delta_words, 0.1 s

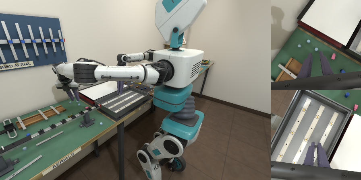R -107 433 871, -6 98 -19, -93 1 36, 10. L -400 434 760, -1 93 37, 100 1 1, 26. Base. Camera 1306, 1 42 91, 100 -3 0

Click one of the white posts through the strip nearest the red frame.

R left 37 down 12 near 21 cw 6 close 10 L right 0 tipaway 0 B500500500
